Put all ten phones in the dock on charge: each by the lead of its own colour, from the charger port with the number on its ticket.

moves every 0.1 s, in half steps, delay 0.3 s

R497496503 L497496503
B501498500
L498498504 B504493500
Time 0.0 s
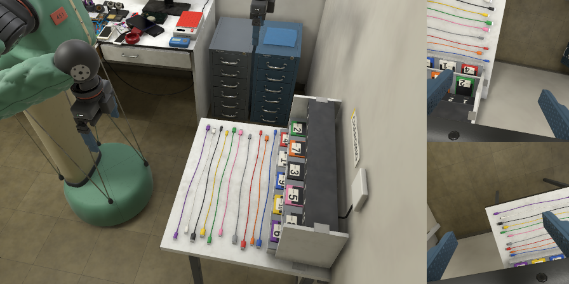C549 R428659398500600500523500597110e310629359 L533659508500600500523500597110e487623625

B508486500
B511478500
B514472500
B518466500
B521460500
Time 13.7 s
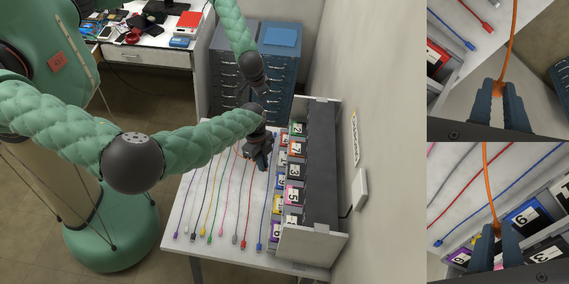C549 R538738428524595480563500578011e456625350 L544733505529595510467500594015e484656615

R513478562500464500500 L491470523500536500500
R523488559500466500500 L492474522500532500500
R535502554502470499500 L493474519500528500500
R544522534502482499500 L492478515500524500500
R548534514 L495482512500518500500
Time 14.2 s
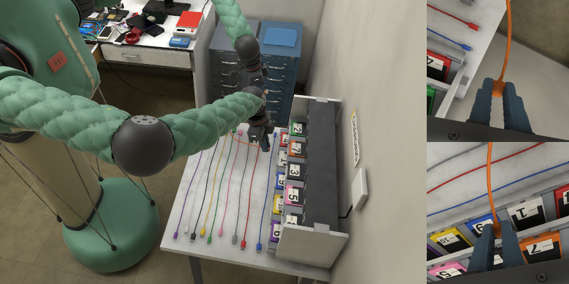C549 R541732445529595489534500594011e461622358 L542726512531595500500500600015e477650627

R541534500 L497488505500510500500
R530524496
R513510494
hold
hold
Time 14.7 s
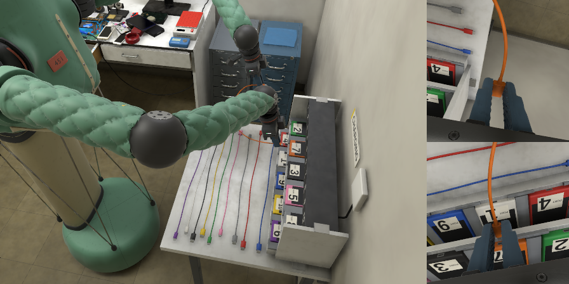C549 R553739453530595494520500598011e466629366 L541722516530595494519501598015e472648632

hold
R499498498
hold
L497498497
L496496495
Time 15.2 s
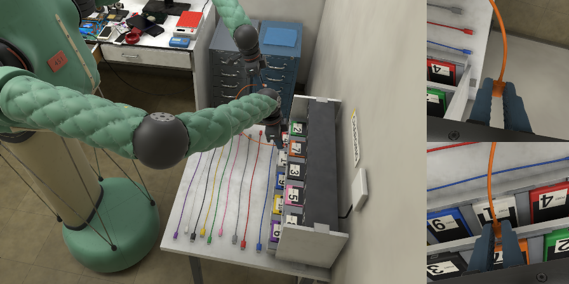C549 R555740453531595494520500598011e466630367 L541721516531595494519500598015e472648633

L496496495
hold
hold
hold
R501496494
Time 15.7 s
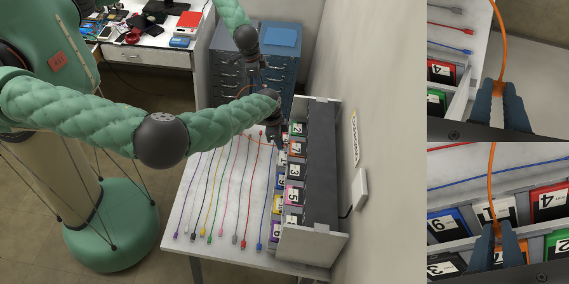C549 R555740453530595494520500598011e466630367 L541721516530595494519500598015e472648632

R505496491
R508496491
R508498494
R509498495
R510496497
R513496497
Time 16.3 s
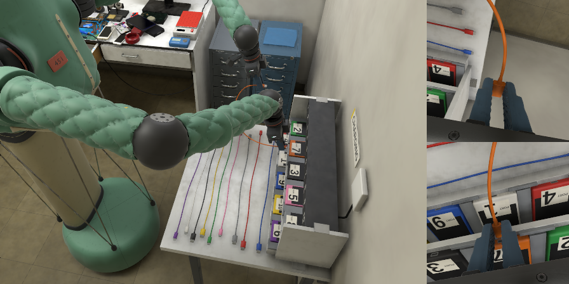C549 R557740451530595494520500598011e466631367 L541721516530595494519500598015e472648632

R515496496
R516496494
R515496496
hold
R512496495499500496500
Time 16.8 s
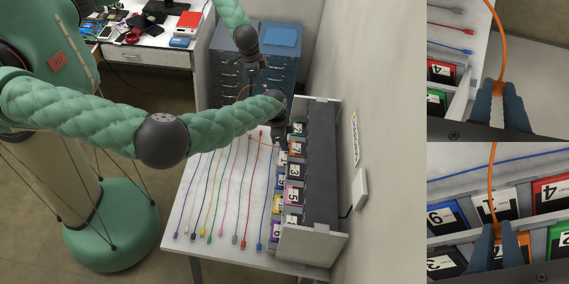C549 R559740451529595494520500598011e467632368 L541721516531595494519500598015e472648632

R507496496
R500496497
R496496498
R492496499
hold
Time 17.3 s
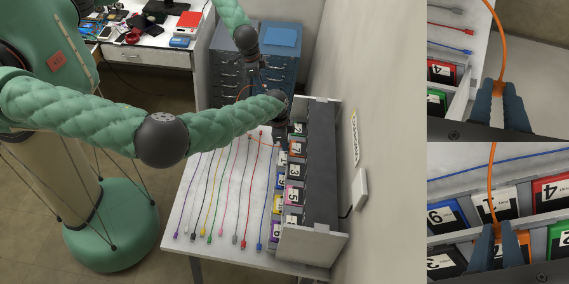C549 R560740451528596494520500598011e467632369 L541721516530595494519500598015e472648632

hold
hold
hold
R494496499500500500510
hold
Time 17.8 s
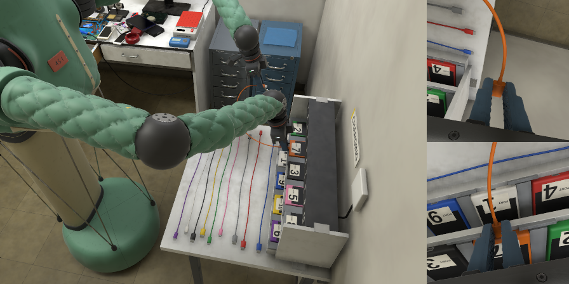C549 R559740451531595494520500598011e467631368 L541722516530595494519500598015e472648632

hold
hold
R497494497
R496480498
R490462498e502488506
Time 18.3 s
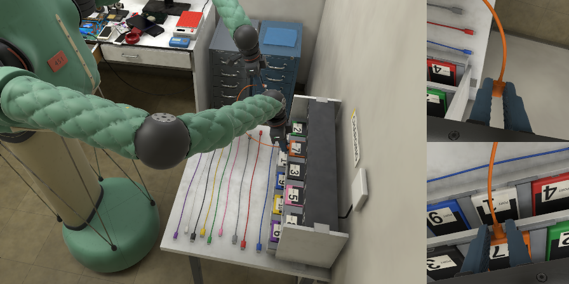C549 R559740451531595494520500598021e467631368 L541721516530595494519500598015e472648632

R475448495e495472494
R455442490 L496494495
R438442479 L496494477
R428448463 L497494453
R430462441501506502500 L499496430
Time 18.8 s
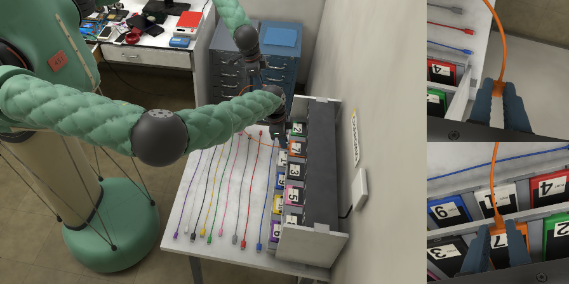C549 R557734451531595494520500598021e465626366 L541722515530595494519501598015e472648632

R436478423501514502500 L501496416e555508428
R447494411500518500500 L502496402e562502415
R455502408498518501500 L501494395e561510408
R456506406498518501500 L500494393e557514406
R456504406500518500500 L498494395
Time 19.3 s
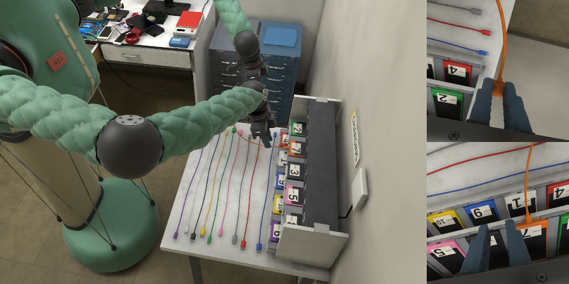C549 R539723437530595492526500597021e452616346 L541721500530595494519500598015e483648618

R456506406500518500500 L498494395
R456506406500518500500e454508447 L499494392
R456506406500518500500e453508450 L500492393
R458504405500518500500e449506451 L500494391
R456506404498518501500 L500494391
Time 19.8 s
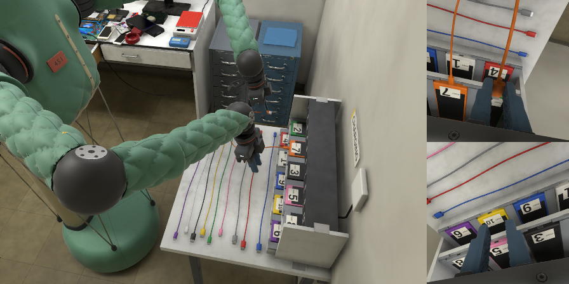C549 R529725414529595488540500592021e441616332 L542721474530595494519500598015e493650599

R457506408498518501500 L498494395
R457504408500518500500 L500492396
R457504411500518500500e441536450 L500496396
R457504411500518500500e434544448 L501494395
R459506410500518500500 L503494397
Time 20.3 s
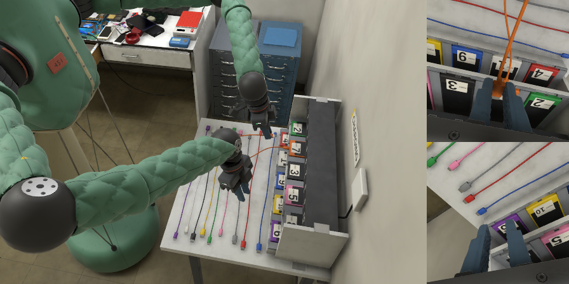C549 R517727389526595483555500584021e424616317 L542720445530595494519500598015e502652572

R462506417500516500500 L513498403
R467502429498514501500 L528500412
R471502443498512501500 L546506433
R478500458498510501500 L556510458
R486498477 L553510482
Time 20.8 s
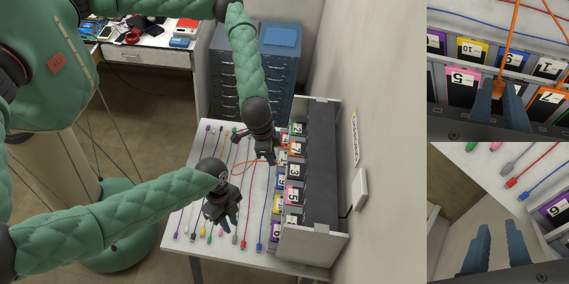C549 R506729365523595480567499574021e404623304 L543719417530595494519500598015e506653545

R495496494 L540506495
L521500501
hold
hold
hold
